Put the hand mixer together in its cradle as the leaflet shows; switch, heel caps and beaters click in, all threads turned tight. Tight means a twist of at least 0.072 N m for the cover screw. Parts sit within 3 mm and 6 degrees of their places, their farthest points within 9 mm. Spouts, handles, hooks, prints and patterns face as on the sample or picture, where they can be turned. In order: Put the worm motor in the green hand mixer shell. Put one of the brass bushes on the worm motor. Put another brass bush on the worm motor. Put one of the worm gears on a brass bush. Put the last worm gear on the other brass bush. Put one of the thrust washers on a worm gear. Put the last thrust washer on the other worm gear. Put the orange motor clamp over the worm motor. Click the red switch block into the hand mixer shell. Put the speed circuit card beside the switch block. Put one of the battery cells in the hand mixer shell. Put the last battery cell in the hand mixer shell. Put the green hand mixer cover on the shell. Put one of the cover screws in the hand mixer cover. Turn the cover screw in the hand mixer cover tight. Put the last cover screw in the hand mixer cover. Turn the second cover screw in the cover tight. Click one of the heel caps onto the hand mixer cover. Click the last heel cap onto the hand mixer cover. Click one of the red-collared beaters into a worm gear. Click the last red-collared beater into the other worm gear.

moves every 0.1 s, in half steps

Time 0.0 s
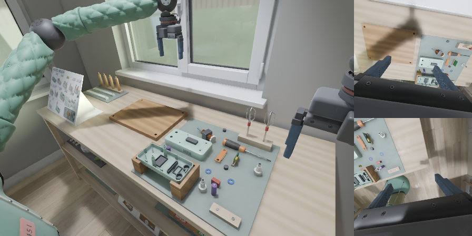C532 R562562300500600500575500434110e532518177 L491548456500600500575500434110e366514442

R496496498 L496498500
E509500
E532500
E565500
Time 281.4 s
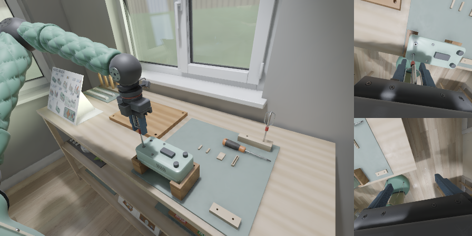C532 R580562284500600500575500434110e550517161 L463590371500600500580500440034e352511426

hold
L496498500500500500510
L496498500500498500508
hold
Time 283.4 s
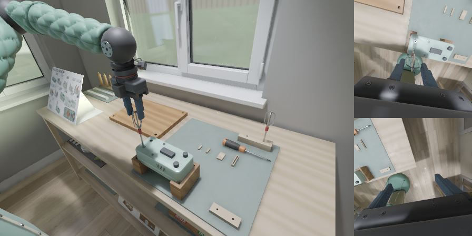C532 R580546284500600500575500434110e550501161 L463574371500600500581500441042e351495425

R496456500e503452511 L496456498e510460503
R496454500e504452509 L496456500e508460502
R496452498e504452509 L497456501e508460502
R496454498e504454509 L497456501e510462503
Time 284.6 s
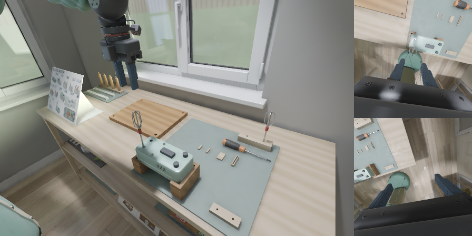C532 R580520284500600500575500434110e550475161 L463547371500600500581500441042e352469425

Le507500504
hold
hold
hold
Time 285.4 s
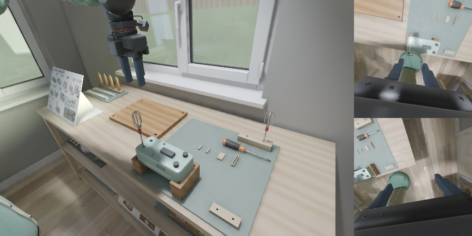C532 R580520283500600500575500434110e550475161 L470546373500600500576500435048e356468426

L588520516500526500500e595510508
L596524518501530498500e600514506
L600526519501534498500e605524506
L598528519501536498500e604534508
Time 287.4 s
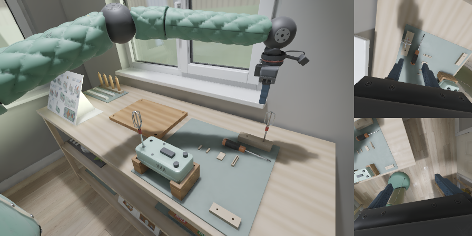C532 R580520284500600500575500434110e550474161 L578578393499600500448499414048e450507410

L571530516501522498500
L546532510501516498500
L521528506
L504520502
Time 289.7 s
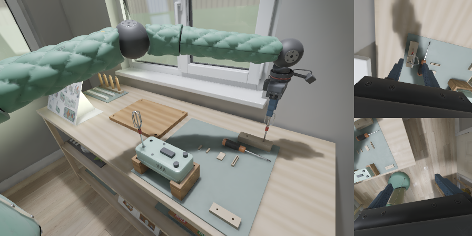C532 R580520284500600500575500434110e550474161 L587594395500600500441500419048e460519404

L496564500
L496564500e521548486
L497556501500500500500
L498544499
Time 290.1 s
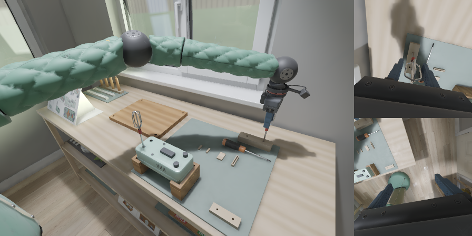C532 R580520284500600500575500434110e550475161 L587606395500600500441500419048e461526404

L496534498
L496520498
L496512498
L496504500
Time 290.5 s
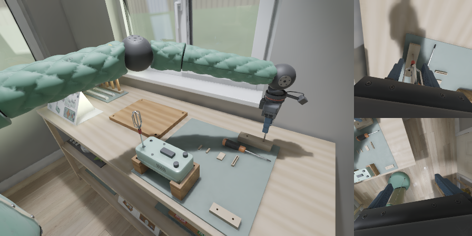C532 R580520284500600500575500434110e550475161 L587612395500600500441500419048e462530404

hold
hold
L498496499
L498496499500500500460
L498496499500500500460
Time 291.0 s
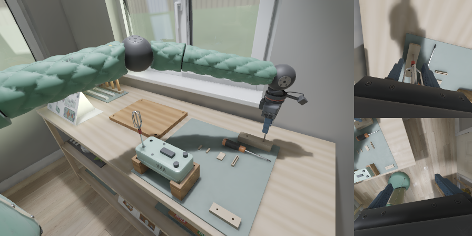C532 R580520284500600500575500434110e550475161 L587612395500600500441500419047e462530404

L496496500500500500460
L496496500500500500490
L496496500500500500490
L498496499500500500490
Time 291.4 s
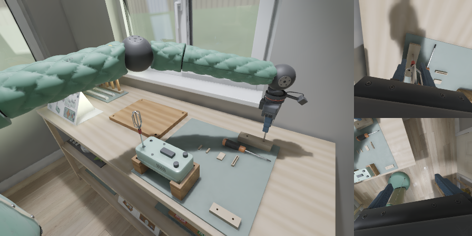C532 R580520284500600500575500434110e550475161 L586612395500600500441500419034e462530404

hold
hold
hold
L496496500
hold
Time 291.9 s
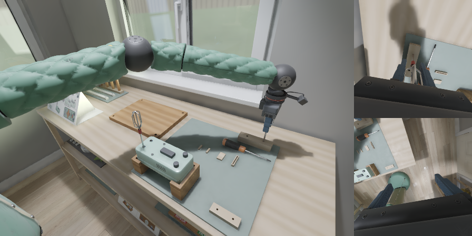C532 R580520284500600500575500434110e550475161 L587612395500600500441500419034e462530404

hold
hold
L496484498
L496466498e514496485
L497438501e510480485
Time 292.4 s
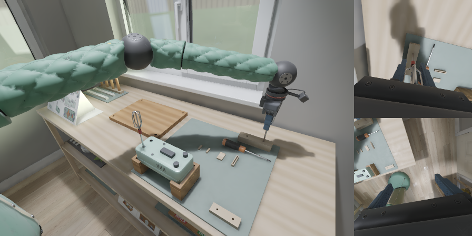C532 R580520284500600500575500434110e550474161 L587608395500600500441500420034e461529404

L491420500500502500500e503472490
L460424495500512500500e478468516
L424438490500522500500e450462542
L400456489498530499500e431470557
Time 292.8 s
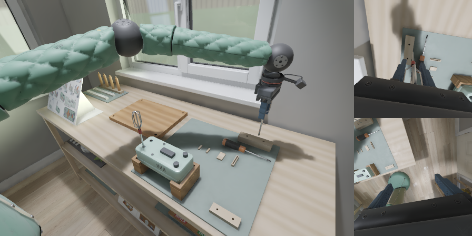C532 R580520284500600500575500434110e550474161 L579595394500600501434501424034e454518410

L390466487498536499500e426476557
L387474485499540502500e424482553
L389476484499542502500e429486547
L387476483499546502500e423486546
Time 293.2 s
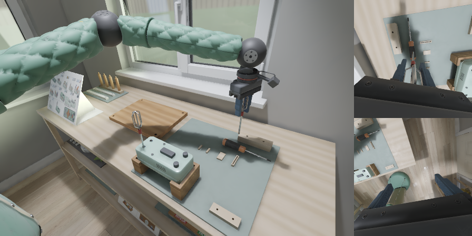C532 R580520284500600500575500434110e550475161 L554589391501600500414501448034e435511422

L387476485499546502500e422490543
L384474486500548500500e421492541
L384476486500550500500e423498537
L388478486499550502500e426498532
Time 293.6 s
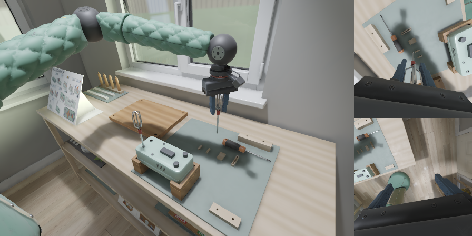C532 R580520284500600500575500434110e550475161 L534584388501600501403501476034e416507432

L387476485499550502500e422498530
L389476484499548502500e424498526
L389476484499548502500e420500524
L387476485500548500500e417504523
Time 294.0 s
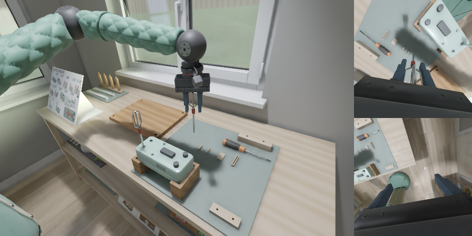C532 R580520284500600500575500434110e550475161 L508579384501600500401501516034e397505438

L388476486500546500500e416504520
L387476485499544502500e415504517
L387476485499542502500e415504513
L393480486499536502500e416506511
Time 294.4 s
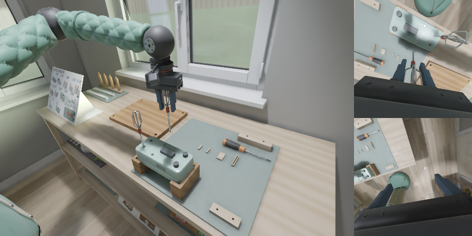C532 R580520284500600500575500434110e550475161 L486575381501600500411501545034e377505441

L396482488500532500500e418508507
L414496488500526500500e435512505
L433508491499520502500
L462518494
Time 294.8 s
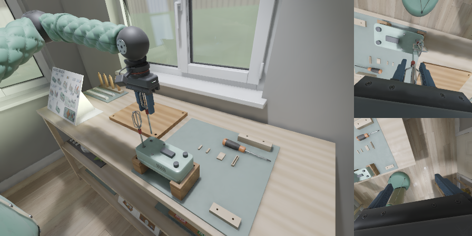C532 R580520284500600500575500434110e550475161 L470575379501600500419501559034e362506442

L485518499
L497514501
hold
hold
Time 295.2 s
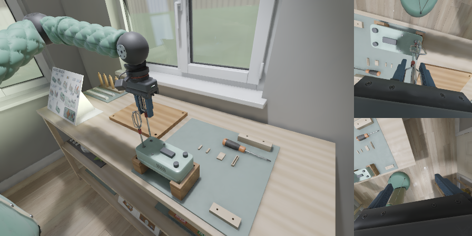C532 R580520284500600500575500434110e550475161 L469578379500600500419500559034e361508443

L496496498
hold
hold
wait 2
L498500499
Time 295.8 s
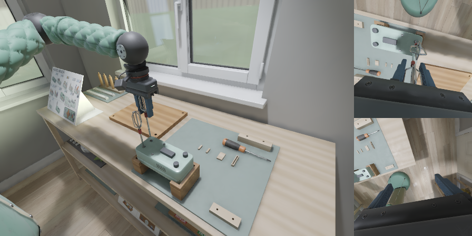C532 R580520284500600500575500434110e550475161 L469577379500600500419500559034e361508443

hold
hold
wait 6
L497498501501502498500
L496500500503502499500
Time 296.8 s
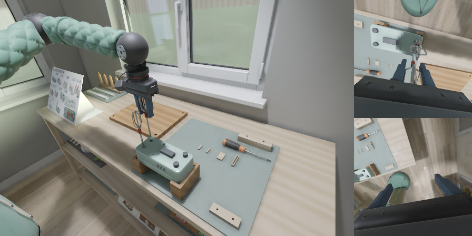C532 R580520284500600500575500434110e550475161 L469578379501600500420501560034e361509443

L494502499
L494506499501500498500
L496508500
L497508501
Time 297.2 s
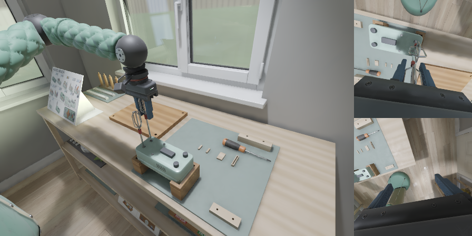C532 R580520284500600500575500434110e550475161 L469580379501600501420501560034e361509443

L498508499
L496510498
L496510498
L496508500
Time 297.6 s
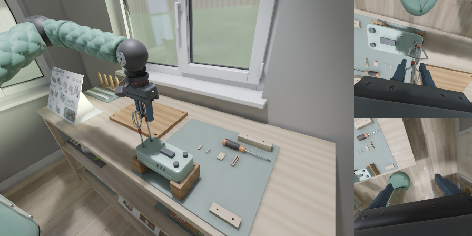C532 R580520284500600500575500434110e550475161 L469582379501600501420501560034e361511443

L497508501
L498508499
L498508499
L496508498
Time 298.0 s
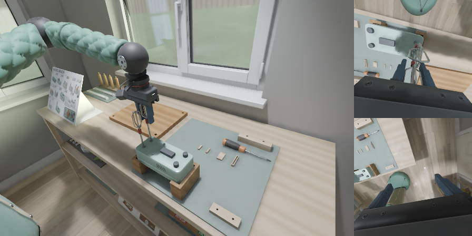C532 R580520284500600500575500434110e550475161 L469584379501600501420501560034e362512444

L496508500
L496510500e509502500
L498510499
L498508499
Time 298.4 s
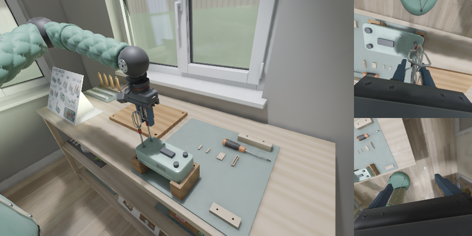C532 R580520284500600500575500434110e550475161 L469587379501600501420501560034e362512444

L497508501
L497508501
L496508498
L496508498
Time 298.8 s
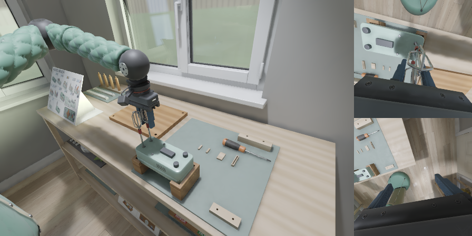C532 R580520284500600500575500434110e550475161 L469589379501600501420501560034e362514444

L497508501
L497510501
L497514501
L497520501
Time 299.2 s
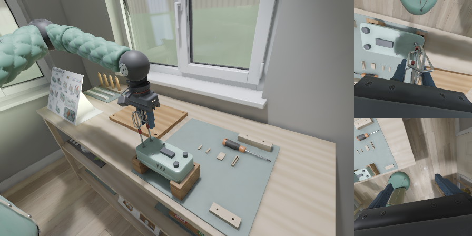C532 R580520283500600500575500434110e550475161 L469589379501600501420501560034e362514444

L497524501
L496528500
L497498501
hold
